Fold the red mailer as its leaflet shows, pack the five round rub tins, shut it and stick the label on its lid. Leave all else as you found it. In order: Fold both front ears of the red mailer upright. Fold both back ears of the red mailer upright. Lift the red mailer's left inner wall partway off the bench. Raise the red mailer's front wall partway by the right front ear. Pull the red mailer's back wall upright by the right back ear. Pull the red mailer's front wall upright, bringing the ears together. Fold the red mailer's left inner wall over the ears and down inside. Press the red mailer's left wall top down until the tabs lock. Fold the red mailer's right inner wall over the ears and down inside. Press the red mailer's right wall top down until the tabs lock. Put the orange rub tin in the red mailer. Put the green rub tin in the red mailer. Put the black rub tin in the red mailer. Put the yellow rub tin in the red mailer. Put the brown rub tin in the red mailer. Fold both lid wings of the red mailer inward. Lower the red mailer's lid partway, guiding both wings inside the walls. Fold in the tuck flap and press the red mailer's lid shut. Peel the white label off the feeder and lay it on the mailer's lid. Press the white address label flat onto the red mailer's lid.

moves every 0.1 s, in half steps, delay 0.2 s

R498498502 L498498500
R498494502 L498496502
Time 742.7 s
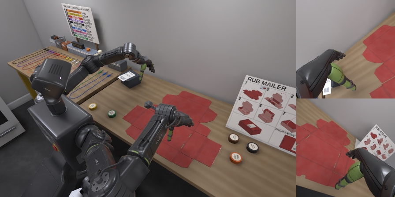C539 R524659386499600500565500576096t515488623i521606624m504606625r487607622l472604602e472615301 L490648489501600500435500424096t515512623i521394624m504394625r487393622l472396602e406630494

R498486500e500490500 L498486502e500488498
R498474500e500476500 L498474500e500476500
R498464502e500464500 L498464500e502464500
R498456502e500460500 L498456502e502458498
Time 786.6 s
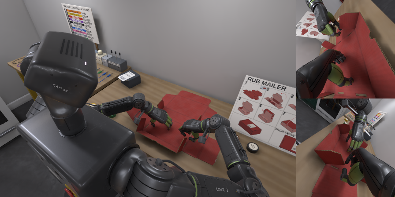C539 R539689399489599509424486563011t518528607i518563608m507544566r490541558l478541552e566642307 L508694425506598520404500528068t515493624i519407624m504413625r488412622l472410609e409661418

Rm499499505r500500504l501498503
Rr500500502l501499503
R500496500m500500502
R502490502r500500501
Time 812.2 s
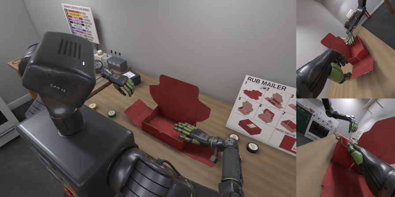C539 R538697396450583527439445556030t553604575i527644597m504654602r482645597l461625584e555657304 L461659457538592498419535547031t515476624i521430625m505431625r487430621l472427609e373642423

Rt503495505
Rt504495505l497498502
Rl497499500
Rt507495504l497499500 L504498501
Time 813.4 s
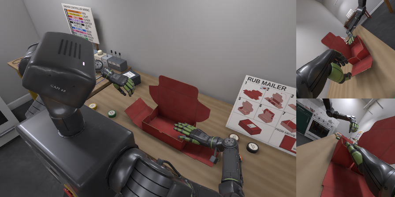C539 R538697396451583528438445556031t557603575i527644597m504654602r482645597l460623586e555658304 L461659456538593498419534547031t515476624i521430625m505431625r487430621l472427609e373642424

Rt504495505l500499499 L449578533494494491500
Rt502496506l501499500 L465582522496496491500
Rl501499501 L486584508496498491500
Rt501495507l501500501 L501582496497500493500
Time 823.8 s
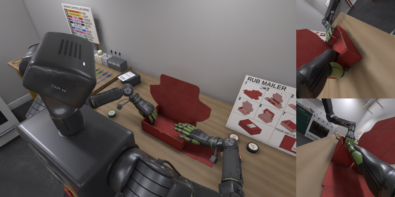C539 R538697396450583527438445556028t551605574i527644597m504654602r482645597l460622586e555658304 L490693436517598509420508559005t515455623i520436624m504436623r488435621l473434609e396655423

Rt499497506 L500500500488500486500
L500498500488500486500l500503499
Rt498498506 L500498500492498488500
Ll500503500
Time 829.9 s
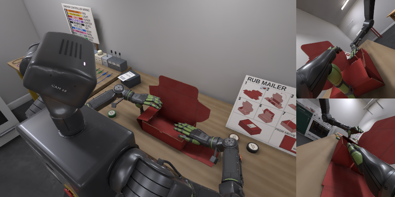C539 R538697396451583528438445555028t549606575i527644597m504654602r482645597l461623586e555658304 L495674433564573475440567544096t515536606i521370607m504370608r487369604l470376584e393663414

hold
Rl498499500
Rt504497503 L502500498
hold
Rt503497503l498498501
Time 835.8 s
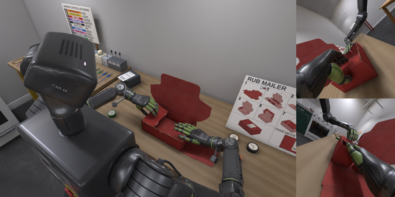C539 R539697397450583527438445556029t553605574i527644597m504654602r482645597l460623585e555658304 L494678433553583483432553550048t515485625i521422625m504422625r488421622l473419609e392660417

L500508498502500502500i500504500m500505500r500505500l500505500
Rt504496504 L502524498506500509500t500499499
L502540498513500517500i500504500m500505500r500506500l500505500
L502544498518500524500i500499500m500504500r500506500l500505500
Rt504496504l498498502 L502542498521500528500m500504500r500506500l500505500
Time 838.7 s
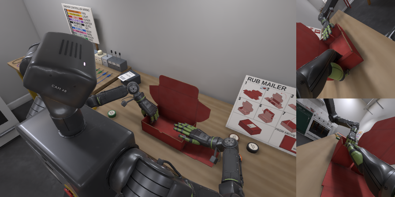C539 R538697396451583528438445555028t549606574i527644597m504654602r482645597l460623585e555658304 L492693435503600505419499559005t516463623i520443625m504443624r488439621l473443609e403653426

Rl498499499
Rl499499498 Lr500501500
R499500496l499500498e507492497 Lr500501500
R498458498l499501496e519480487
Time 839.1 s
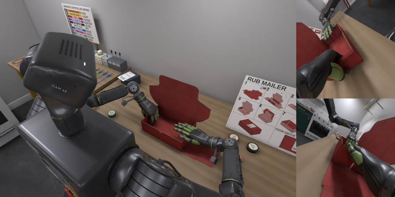C539 R538697396451583528438445555028t549606574i527644597m504654602r482645597l460623585e555658304 L492693435503600503419500559005t516463623i520443624m504443625r488440621l473443609e404653426

R498414500l500501499e526470482
R498392500t503500500e527466485
R490392498500504500500t505500498l501500501e526466482
R476402500496510499500t504500498l501499502
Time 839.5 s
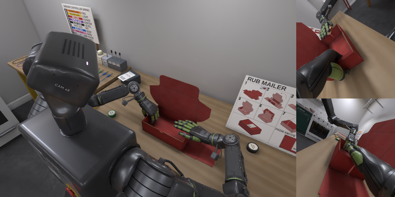C539 R538692396451583526438446557030t550604577i527644597m504654602r482645597l459623582e558654301 L493693435502600503419500559005t516463623i520443625m504443625r488441621l473443609e404653426

R453428503493522495500t503500498
R422464506489536492500
R406488503487542492500 Lt501488496m500506497r500501500
R412492502489538492500
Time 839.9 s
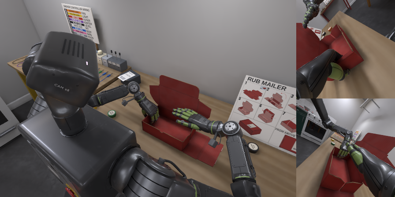C539 R534669396455585527442449564030t555604575i527644597m504654602r482645597l460623585e563647296 L492693435502600503419500559005t516463623i520443625m504443625r488441621l473443609e403653426

R422494502493534495500
R424496502493532495500
R422496502491532494500
R422494506489536492500
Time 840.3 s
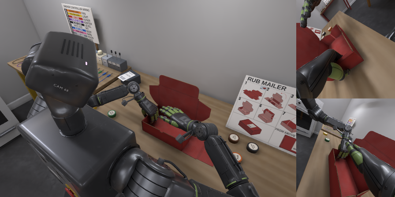C539 R516668397469590530460459582030t556604574i527644597m504654602r482645597l460623585e565644292 L492693435502600503419500559005t516463623i520443625m504443625r488442621l473443609e403653426

R413496506488540490500
R403496508488546490500
R397494509486550489500
R393492509486550489500
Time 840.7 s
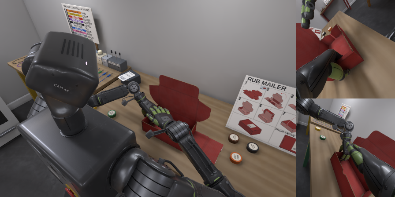C539 R499668398482594528480468593030t556604574i527644597m504654602r482645597l460623585e555657304 L492693435502600503419500559005t516463623i520443625m504443625r488442621l473443609e403653426

R393494507486548487500
R393496505484548487500e357506624
R426496503488534490500e404488588
R469496500e462488540 Lt501487496m500507497r500501500
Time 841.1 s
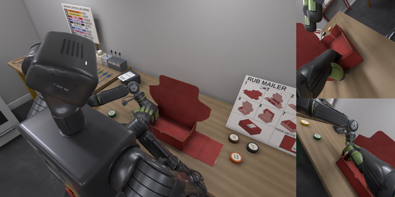C539 R477667399498597522514478597030t556604574i527644597m504654602r482645597l460623585e527670330 L492693435502600503419500559005t516463623i520443625m504443625r488442621l473443609e404653426

R496500497
R503500496500500500500
hold
hold
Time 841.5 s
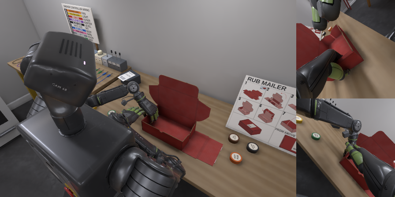C539 R468666400505598517528483594030t556604574i527644597m504654602r482645597l460623585e515669342 L492693435502600503419500559005t516463624i520443625m504443625r488442621l473443609e404653426

Rt506496502i499497503m500499501
Rt521476515i498488513m500492508r501497504l500500501
Rt519447533i496476520m500476517r502488511l502496505
Rt491421545i495468522m500464520r503480516l506490511
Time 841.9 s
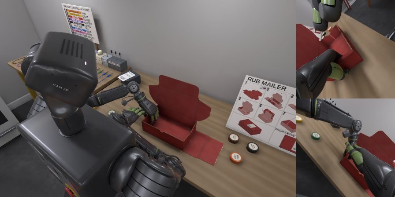C539 R468666400505598517528483594030t556604574i527644597m504653602r482645597l460623585e515669342 L492693435503600503419501559005t516463624i520443625m504443625r488442621l473443609e404653426

Rt447412535i497478513m500467513r504476516l509488512
Rt447438516i499489505m500478506r503482510l509487511
Rt463467501r502484507l505492506
Rt486486497r501489504l502496503
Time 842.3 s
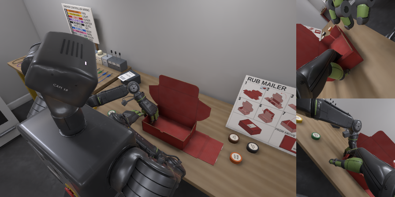C539 R468666400505598517528483594076t555522623i522610623m504617624r486624614l466614595e515669342 L492693435502600503419500559005t516463624i520443625m504443625r488442621l473443609e404653426

Rt492495498l501498501
R512508510500498500500t496498499e526490501
R527522527e551484499 Li500506498m501508496r500501500
R540532536500496500500e551488489
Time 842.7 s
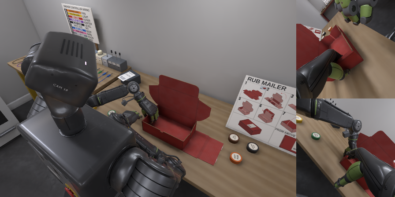C539 R468666400505598517528483594096t517489623i521606624m504607626r488608621l471605602e515669342 L492693435502600503419500559005t516463624i520443625m504443625r488442621l473443609e404653426

R542534538e542496481
R533532533
R524530523502498500500
R514526511
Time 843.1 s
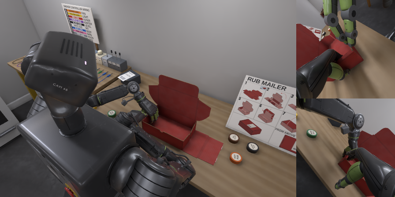C539 R474672406505599516526483595096t515488623i521606624m504607626r488607621l472604602e524666340 L492693435502600503419500559005t516463624i521443625m504444624r488443621l473443609e403653426

R506520503
R500516498
R501520496
R501524496m500499500
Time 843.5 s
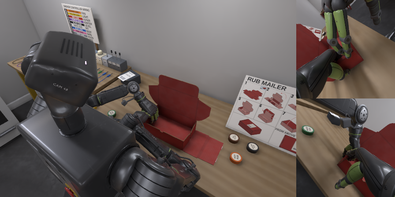C539 R478678411505598517525482595096t515488623i521606624m504607625r488607622l472604602e527667337 L492693435502600503419500559005t516463624i521443625m504444624r488443621l473443609e403653426

R502530498
R502530498
Rm500497503
Rm500496504
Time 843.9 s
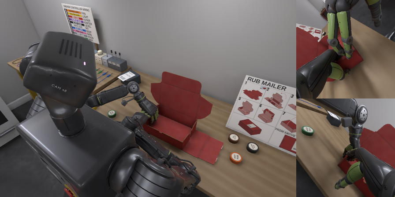C539 R478680411505598521525478594096t515488623i521606624m504609623r488607622l472604602e527668335 L492693435502600503419500559005t516463624i521443625m504444624r488443621l473443609e404653426

R504524499487500504500m500495504
Rm500494504
hold
Rm501493504
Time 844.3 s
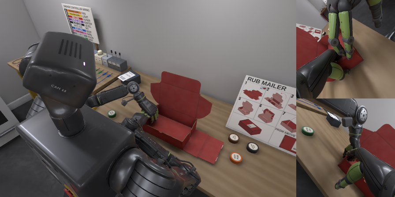C539 R478680411506597523524477594096t515488623i521606624m504609623r488607622l472604602e527668335 L492693435502600503419500559005t516463624i521443625m504444624r488443621l473443609e404653426

hold
Rm501493504 Lt500493498i500503499m500505498
Rm500492504 Lt500499500i500501500m500501500
Lt500502500i500498500m500498500r500498500l500498500
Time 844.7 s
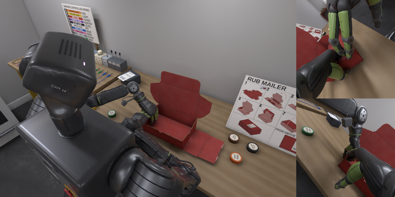C539 R478680411506597523524476594096t515488623i521606624m504609624r488607622l472604602e527668335 L492693435502600503419500559005t516463624i521443625m504444624r488443621l473443609e404653426

Rm500491503 L502500498i500498500m500498500r500497500l500497500
Li500498500
Ll500499500
R504526499m501490503
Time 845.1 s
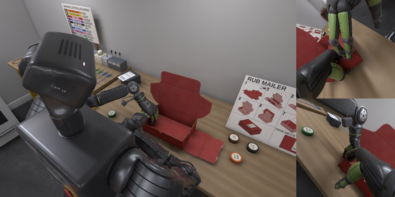C539 R478680411506597523524476594096t515488623i521606624m504609625r488607622l472604602e527668335 L492693435502600503419500559010t515466624i521441625m504442625r488441621l473441609e404653426

Li500501500
L504500501
Rm501490503
hold
Rm501489503 L504500501t501498499
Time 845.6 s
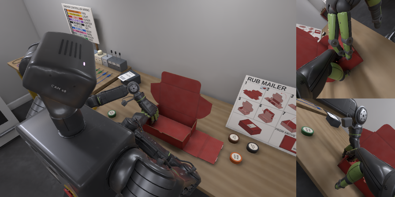C539 R478680411506597523525476594096t515488623i521606624m504608625r488607622l472604602e527668335 L492693435502600503419500559010t515466624i521441625m504441625r488440621l473440609e404653426

hold
Lt501497499
Rm501489503
hold
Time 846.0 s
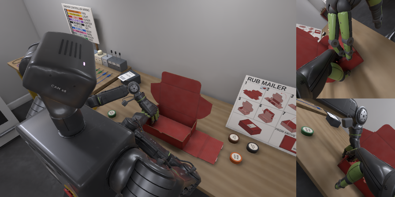C539 R478680411506597523525476594096t515488623i521606624m504608625r488607622l472604602e527668335 L493693435502600503419500559011t516467624i521441625m504441625r488440621l473440609e404653426

Rm501489503 Lt500496499
L500500500498500498500t500499499i500497500m500496500r500497500l500497500
R503530496 L500498500495498493500t500500499
R503532496m501488503 L498498502494498491500i500497500
L498500502492498490500
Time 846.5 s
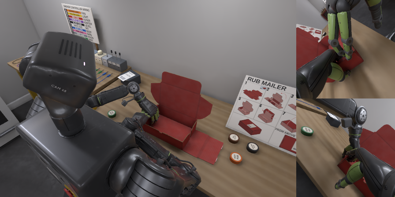C539 R478680411506597523525476594096t515488623i521606624m504607625r488607622l472604602e527668335 L492693435503600502419501559012t516467624i521441625m504440625r488439621l473439609e404653425

L497500504492496490500
L497500504492496488500
L497500504494498491500
Lt500500501
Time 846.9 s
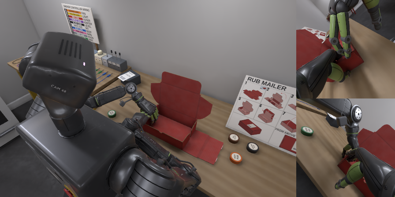C539 R478680411506597524525476594096t515488623i521606624m504607625r488607622l472604602e528668334 L492693434512599496418512557015t516468623i521438625m504438625r488437621l473437609e401655424

Rm502487503 Lt500501501r500498500l500496500
L502502500t499502501i500499500m500499500
Ll499497500
Lt499502500i500499500m500499500
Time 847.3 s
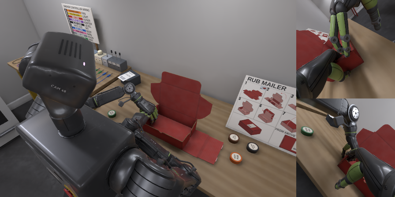C539 R478680411506597524525476594096t515488623i521606624m504607625r488607622l472604602e528668334 L492693435515599495419515556016t516468624i521438625m504438625r488436621l473435609e400655423

Li500499500
Rm501486504 Lt500501500
L502502502m500499500
hold
hold
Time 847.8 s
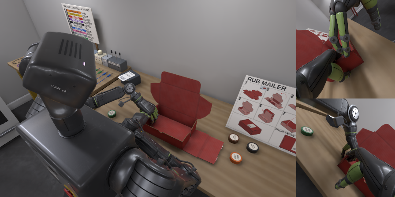C539 R478680411506597524525476594096t515488623i521606624m505608625r488607622l472604602e528668334 L492693435515599495419515556019t515470624i521436625m504436625r488435621l472433609e400655423

hold
Rm500485503 Lt500496500i500503500m500504500r500505500l500505500
hold
Lt500496500i500504500m500504500r500505500l500505500
Rm501485504 Lt500496500i500504500m500504500r500505500l500505500
Rm501485504 Lt500501500i500504500m500504500r500505500l500505500
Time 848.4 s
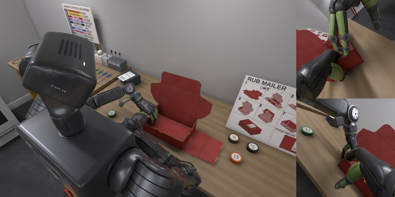C539 R478680411506597524525476594096t515488623i521606624m504607625r488607622l472604602e528668334 L492693435515599495419515556015t515468624i521438625m504439625r488439621l472437609e400655423

Li500504500m500504500r500505500l500506500
Li500504500m500504500r500500499l500506500
Rm502484503 L500500502i500504500m500504500r500499500l500501500
Li500504500m500505500
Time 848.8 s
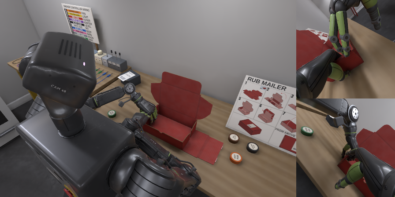C539 R478680411506597524525476594096t515488623i521606624m503607625r488607622l472604602e528668334 L492693435515599495419515556010t515468624i521443625m504443625r487444622l472443610e400655423

Rm501483503 Lt500496500i500502500m500501500l501502499
Lt501487496i500506497m500503498r500502499l501502499
Lt502478492i499510495m500505496r500503499
Lt503475490i499512494m501507496r500503499
